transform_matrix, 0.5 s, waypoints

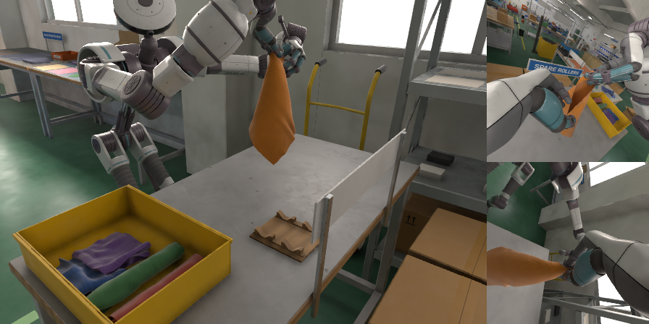R 750 65 1303, 30 53 -79, -87 49 0, 0, tips 20 49 153, 32 60 154, 6 60 153. L 703 145 1232, -18 -83 -53, -98 21 1, 30, tips 21 -33 153, 30 -83 154, 6 -83 154. Base. Camera 1429 -954 1465, -57 71 -42, 78 63 1
right matrix: -0.390 -0.869 0.304 0.750 -0.687 0.494 0.532 0.065 -0.613 -0.001 -0.790 1.303; gripper: 0.000; thumb: 0.020 0.049 0.153; index: 0.032 0.060 0.154; middle: 0.006 0.060 0.153
left matrix: -0.105 -0.977 -0.183 0.703 -0.520 0.211 -0.828 0.145 0.848 0.008 -0.530 1.232; gripper: 0.030; thumb: 0.021 -0.033 0.153; index: 0.030 -0.083 0.154; middle: 0.006 -0.083 0.154
base: 0.000 0.000 0.000

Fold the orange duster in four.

right matrix: -0.389 -0.870 0.304 0.750 -0.687 0.494 0.533 0.065 -0.613 -0.001 -0.790 1.303; thumb: 0.025 0.077 0.141; index: 0.029 0.042 0.145; middle: 0.007 0.053 0.149
left matrix: -0.038 -0.996 -0.077 0.698 -0.530 0.086 -0.844 0.113 0.847 0.009 -0.532 1.233; thumb: 0.022 -0.033 0.153; index: 0.030 -0.082 0.154
